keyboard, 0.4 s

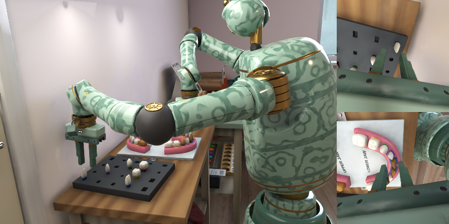R 71 346 1041, 0 100 0, 100 0 -5, 26. L -269 353 781, -8 100 3, -94 -8 32, 30. Base. Camera 432, -1 26 97, 100 5 0

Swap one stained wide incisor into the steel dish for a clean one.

R> d1 f4 s5 L> a8 f4 s6 e1
